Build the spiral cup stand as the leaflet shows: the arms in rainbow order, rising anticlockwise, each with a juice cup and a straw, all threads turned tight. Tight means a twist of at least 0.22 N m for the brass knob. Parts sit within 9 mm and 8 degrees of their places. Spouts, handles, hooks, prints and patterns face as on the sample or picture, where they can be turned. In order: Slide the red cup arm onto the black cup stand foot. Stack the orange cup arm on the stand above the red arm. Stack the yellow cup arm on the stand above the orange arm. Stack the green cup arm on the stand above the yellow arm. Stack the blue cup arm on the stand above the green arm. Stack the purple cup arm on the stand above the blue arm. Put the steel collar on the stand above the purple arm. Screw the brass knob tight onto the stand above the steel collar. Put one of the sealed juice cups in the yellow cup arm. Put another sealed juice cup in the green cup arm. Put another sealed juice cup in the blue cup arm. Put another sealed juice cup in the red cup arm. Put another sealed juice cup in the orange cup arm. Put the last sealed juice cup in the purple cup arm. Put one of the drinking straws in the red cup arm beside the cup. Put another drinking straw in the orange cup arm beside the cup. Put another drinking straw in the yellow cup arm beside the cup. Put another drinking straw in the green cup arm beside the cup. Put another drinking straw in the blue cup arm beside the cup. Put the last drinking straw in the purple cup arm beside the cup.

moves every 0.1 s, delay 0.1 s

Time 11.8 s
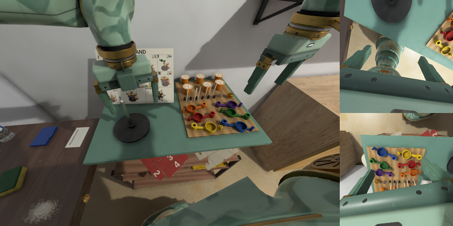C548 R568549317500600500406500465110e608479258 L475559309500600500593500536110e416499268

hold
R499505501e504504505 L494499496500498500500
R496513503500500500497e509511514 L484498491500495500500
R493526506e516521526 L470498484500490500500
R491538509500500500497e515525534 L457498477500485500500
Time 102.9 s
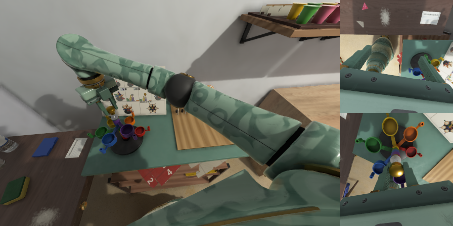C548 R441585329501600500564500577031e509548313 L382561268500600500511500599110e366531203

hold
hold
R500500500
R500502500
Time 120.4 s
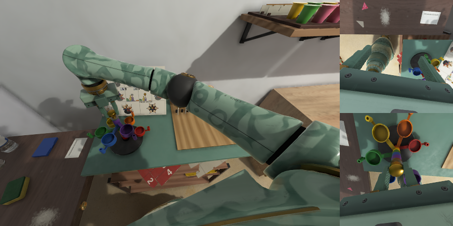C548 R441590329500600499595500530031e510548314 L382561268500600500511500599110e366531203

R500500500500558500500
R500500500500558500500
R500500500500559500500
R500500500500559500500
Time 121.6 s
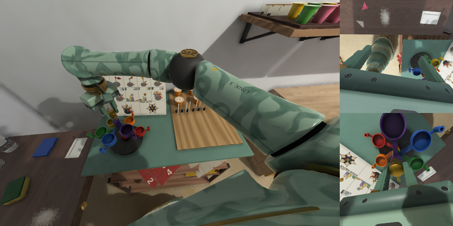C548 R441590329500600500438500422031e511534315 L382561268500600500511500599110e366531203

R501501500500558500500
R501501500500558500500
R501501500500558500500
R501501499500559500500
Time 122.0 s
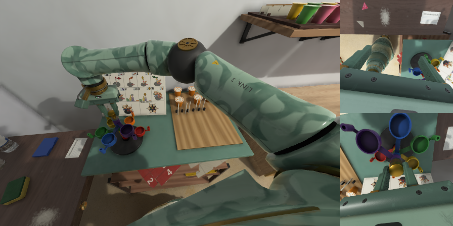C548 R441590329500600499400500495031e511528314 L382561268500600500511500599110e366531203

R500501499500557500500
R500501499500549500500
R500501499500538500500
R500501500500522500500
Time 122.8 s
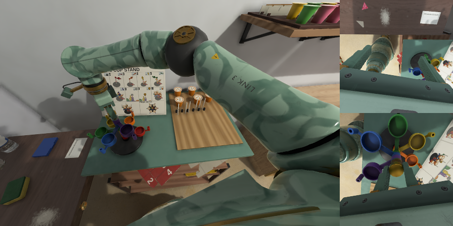C548 R441590329500600499442501581031e510523312 L382561268500600500511500599110e366531203

hold
hold
hold
R500500500500500500500
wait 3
R500500500500500500510
R500500500500500500509
hold
R501500499500490500500
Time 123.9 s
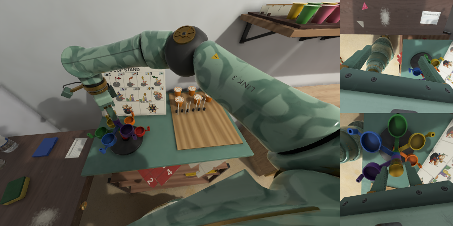C548 R441591329500600499442501582040e510523312 L382561268500600500511500599110e366531203

R501500499500476500500
R500500499500462500500
R500500500500450500500
R500500500500444500500
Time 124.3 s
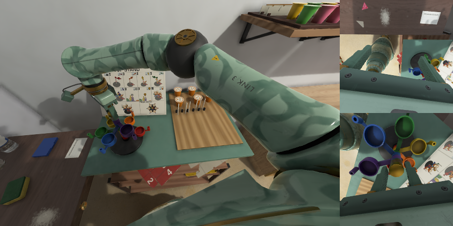C548 R441591328500600499420501560040e510525313 L382561268500600500511500599110e366531203

R501500500500442500500
R501500500500441500500
R500499500500441500500
R500499500500441500500e501509501
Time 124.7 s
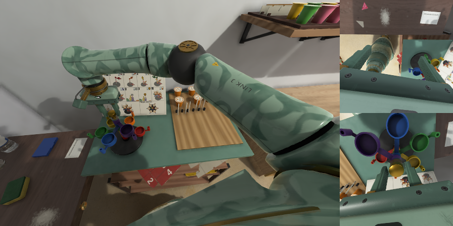C548 R441591329500600499402500481040e511531315 L382561268500600500511500599110e366531203

R500500499500442500500
R500500499500442500500
R500500499500442500500
R501499500500441500500
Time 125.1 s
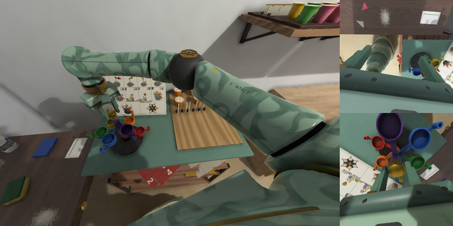C548 R441591329500600499449499414040e511536315 L382561268500600500511500599110e366531203

R501499500500441501500
R500500499500441501500
R500500499501442500500
R500499499501442500500
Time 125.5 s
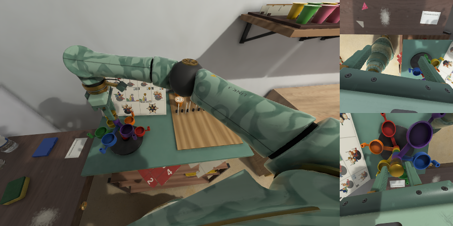C548 R441590329499600499531499405040e512541316 L382561268500600500511500599110e366531203

R500500499500442500500
R501500500500441500500
R501500500500441500500
R500499500500442500500
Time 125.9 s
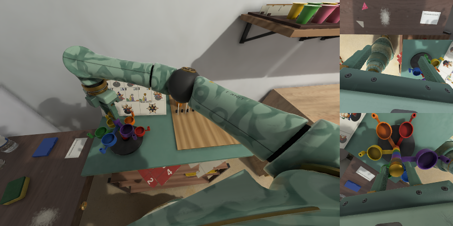C548 R441590329500600499592500461040e511545315 L382561268500600500511500599110e366531203

R500499500501442500500
R500500499501442501500
R501500499500441501500
R501500500500441500500
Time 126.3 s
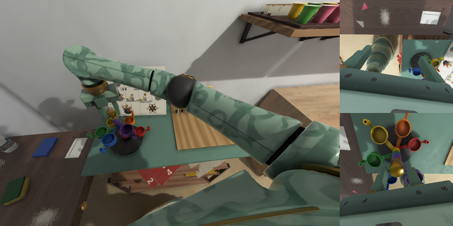C548 R441590329500600500590501543040e510549313 L382561268500600500511500599110e366531203

R500499500500441500500
R500499500500442500500
R500499500501442500500
R501500500501447500500
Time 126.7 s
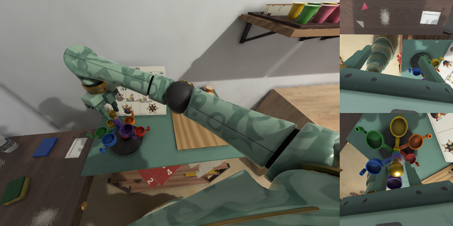C548 R441590329500600499537501593040e509553312 L382561268500600500511500599110e366531203

R501500500500456500486
R500500499500472500500
R500500499500488500500
R500500500500497500500
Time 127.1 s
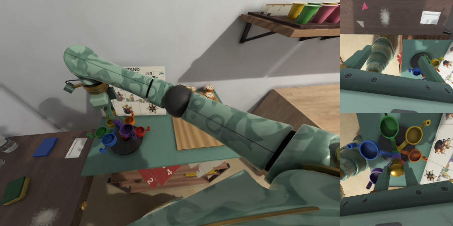C548 R441590329500600499466500594031e508555310 L382561268500600500511500599110e366531203

hold
R500500500500500500491
hold
hold
R500500500500514500500
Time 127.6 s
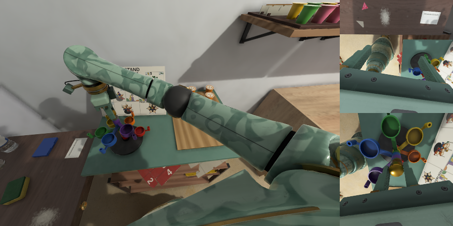C548 R441590329500600500463500593031e508555310 L382561268500600500511500599110e366531203

R500500500500530500500
R500500500500545500500
R500500500500554500500
R500500500500557500500
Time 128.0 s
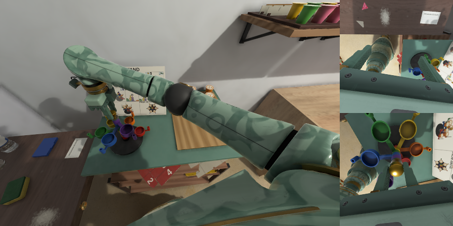C548 R441590329500600499510501600031e508554311 L382561268500600500511500599110e366531203

R500500500500558500500
R500500500500559500500
R500500500500559500500
R500500500500559500500
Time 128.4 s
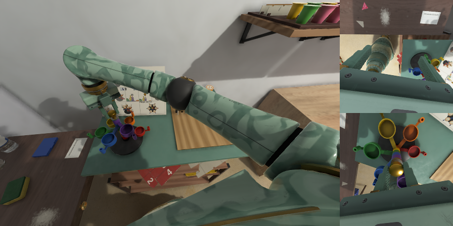C548 R441590329500600499581501558031e510550313 L382561268500600500511500599110e366531203

R500500500500559500500
R500500500500558500500
R500500500500558500500
R500500500500559500500
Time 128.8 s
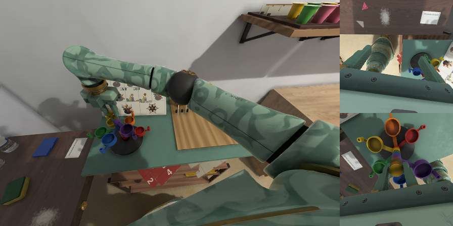C548 R441590329500600500599500488031e511547314 L382561268500600500511500599110e366531203

R500500500500559500500
R500500500500558500500
R500500500500559500500
R500500500500559500500
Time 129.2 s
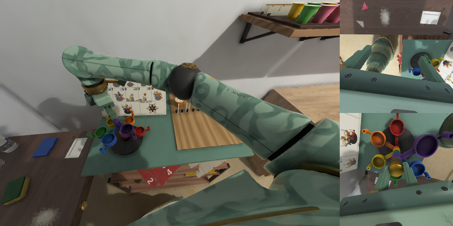C548 R441590329500600500548500412031e511542315 L382561268500600500511500599110e366531203

R500500500500559500500
R500500500500558500500e501486500
R500500500500558500500
R501500500500559500500
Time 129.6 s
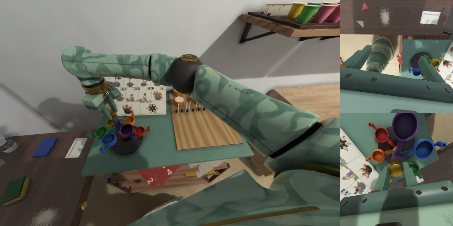C548 R441591329500600500466500406031e511537315 L382561268500600500511500599110e366531203

R501500500500559500500
R501500500500559500500
R501500500500556500500
R500500500500543500500
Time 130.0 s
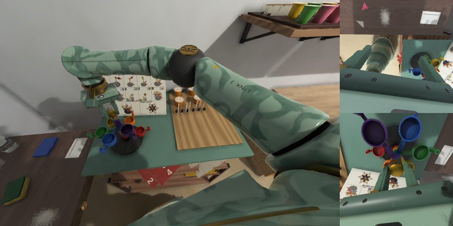C548 R441591329500600500411500454031e512533315 L382561268500600500511500599110e366531203

R500500500500529500500
R501500500500522500500
R501500500500520500500
R501500500500520500500e501494499
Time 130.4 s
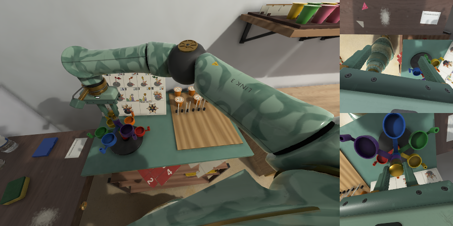C548 R441591329500600499400500505031e511530315 L382561268500600500511500599110e366531203

R501500500500520500500
R501500500500520500500
R500500500500520500500
R501500500500519500500
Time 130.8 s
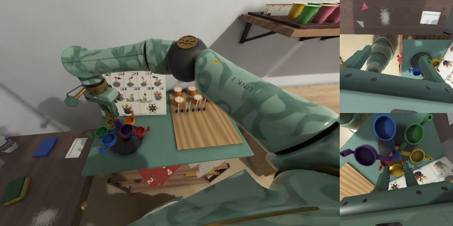C548 R441591329500600499406501533031e511528314 L382561268500600500511500599110e366531203

R501500500500519500500
R501500500500520500500
R500500500500495500500
hold
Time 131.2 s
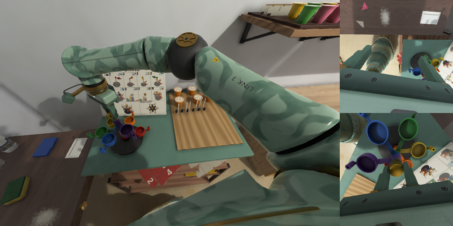C548 R441591329500600499417501555031e511526314 L382561268500600500511500599110e366531203

hold
hold
hold
R501500500500499500510
R501500500500500500509
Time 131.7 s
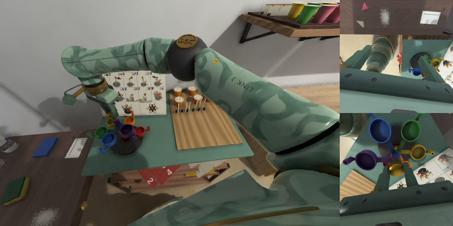C548 R441591329500600499411501545031e511527314 L382561268500600500511500599110e366531203

hold
hold
R500499499500496500500
R500499499500484500500
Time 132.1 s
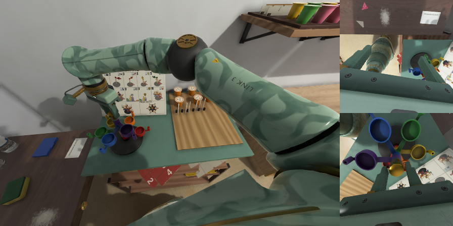C548 R441591329500600499411501545040e511527314 L382561268500600500511500599110e366531203

R500499500500470500500
R500500500500458500500
R500500500500450500500
R500500500500447500500
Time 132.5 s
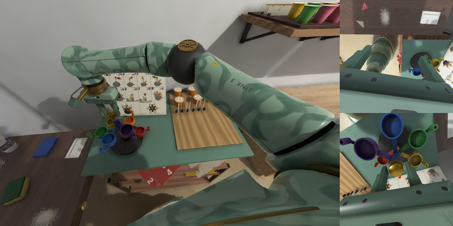C548 R441591329500600499400500499040e511530314 L382561268500600500511500599110e366531203

R501499500500446501500
R501500499500446501500
R501500499500446500500
R500500499501446500500
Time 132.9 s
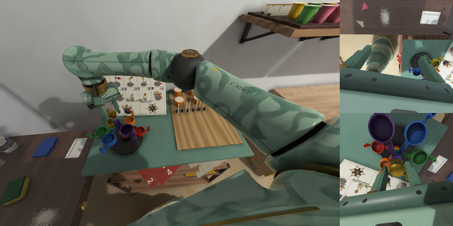C548 R441591329500600499430499429040e512535316 L382561268500600500511500599110e366531203

R500500499500446500500
R500500499500446500500
R500500500500446500500e499506499
R500500500500446500500
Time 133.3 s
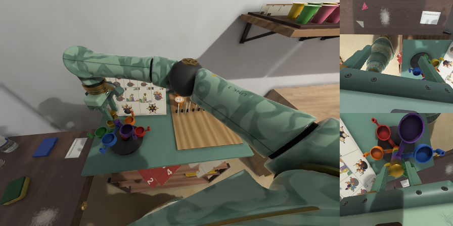C548 R441591329500600499501499400040e512540316 L382561268500600500511500599110e366531203

R501499500501449500500
R501499499501457500500
R501500499500468500486
R500500500500483500500
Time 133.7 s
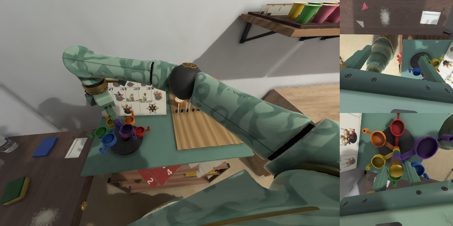C548 R441590329500600499564500423040e512542315 L382561268500600500511500599110e366531203

R500500500500494500500
hold
hold
R500500499500500500491
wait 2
R500500499500507500500
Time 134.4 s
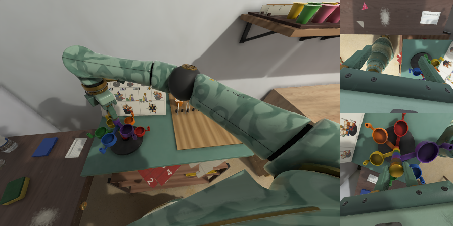C548 R441590329500600499571499429031e511543315 L382561268500600500511500599110e366531203

R501501499500514500500
R501501499500521500500
R501502499500525500500
R500503499500527500500
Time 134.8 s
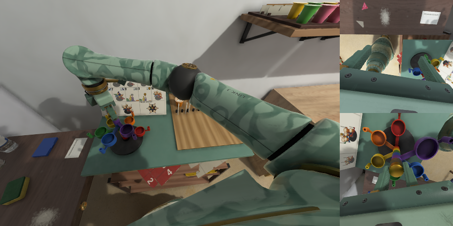C548 R441590329500600499558499419031e512542315 L382561268500600500511500599110e366531203

R500503500500527500500
R500504500500521500500
R500504500500514500500
R501504500500511500500
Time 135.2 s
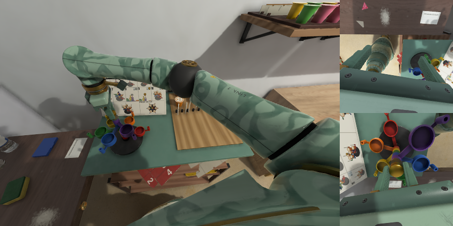C548 R441590329500600499528499404031e511541316 L382561268500600500511500599110e366531203

R501504500500511500500
R501504500500511500500
R501505500500510500500
R501505500500510500500
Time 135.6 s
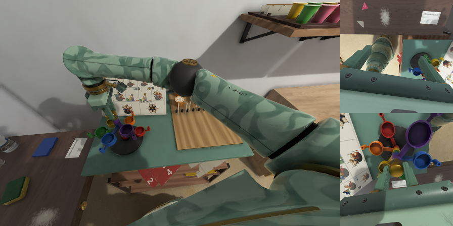C548 R441590329500600499515499401031e512540316 L382561268500600500511500599110e366531203

R501504500500511500500
R500504500500511499500
R500504500500510499500
R500504500500510500500
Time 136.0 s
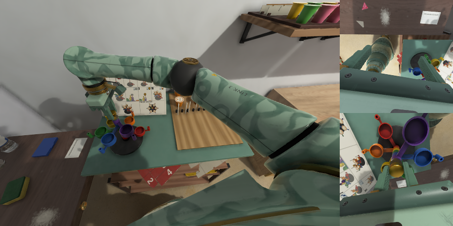C548 R441591329500600499501499400031e512539316 L382561268500600500511500599110e366531203

R501504500499512500500
R501504500499518500500
R501504500500523500500
R501503500500520500500
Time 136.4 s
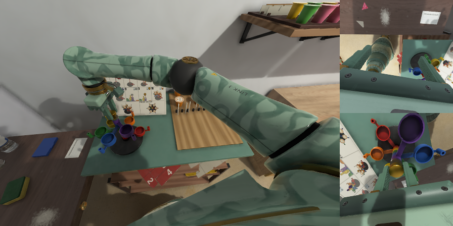C548 R441591329500600499485499401031e512539316 L382561268500600500511500599110e366531203

R500503500500515500500
R500503500500512499500
R500503500500511499500
R501503500500511500500
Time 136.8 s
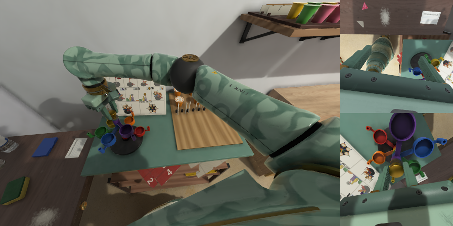C548 R441591329499600499465499406031e512538316 L382561268500600500511500599110e366531203

R501503500500511500500
R501503500500510500500
R500503500500510500500
R500503500500511500500
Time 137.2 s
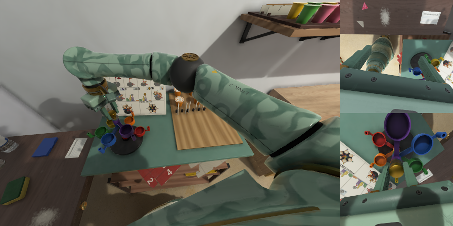C548 R441591328500600499452499412031e512537316 L382561268500600500511500599110e366531203

R500503500500511500500
R501503500500510500500
R501502500500511500500
R500502500499513500500
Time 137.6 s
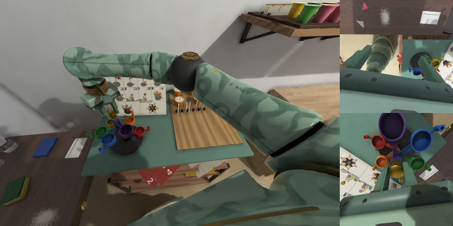C548 R441591328499600500441499419031e512536316 L382561268500600500511500599110e366531203

R500502500499515500500
R500502501500512500500
hold
hold
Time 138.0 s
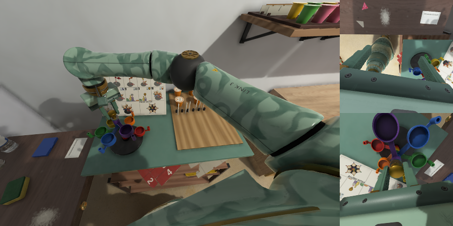C548 R441591328499600499430499429031e512535316 L382561268500600500511500599110e366531203

R500500500500500500500
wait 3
R500500500500500500512
hold
hold
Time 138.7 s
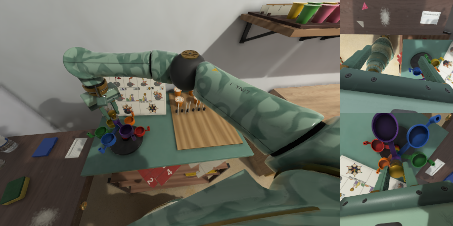C548 R441591328500600499429499430037e512535316 L382561268500600500511500599110e366531203

hold
hold
hold
R501489500500501500500
R503478500
